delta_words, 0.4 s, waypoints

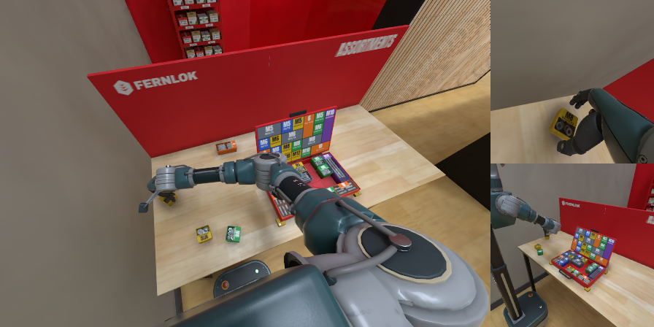R -342 648 286, 0 100 0, -89 0 46, 75, tips 15 2 125, 24 92 126, 7 92 126, -10 40 66, -21 39 60. Base. Head -20 55. Camera 712, 0 82 57, 100 0 0

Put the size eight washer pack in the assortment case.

R down 27 away 6 ccw 1 close 25t500513500i500488500m500485500r500500500l501500499 B500500500
